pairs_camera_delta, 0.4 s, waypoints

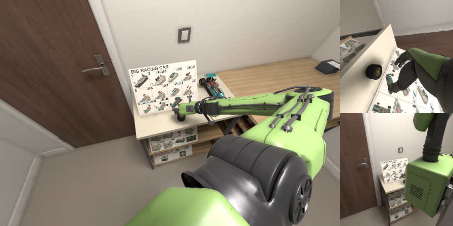R 76 -21 753, -11 -12 99, -99 12 -9, 66, tips 15 6 124, 24 87 126, 7 87 125, -10 40 66. Base. Head -38 52. Camera 683, 0 -61 -79

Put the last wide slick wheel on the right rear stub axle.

position x=-1 y=+13 z=+18 rotation rx=-0.1 ry=+0.1 rz=-0.1 grip=+1 thumb thumb_x=+0 thumb_y=+0 thumb_z=+0 index index_x=+0 index_y=+1 index_z=+0 middle middle_x=+0 middle_y=+0 middle_z=+0 ring ring_x=+0 ring_y=+0 ring_z=-1 | base forward=+0 left=+0 turn_left=+0.0
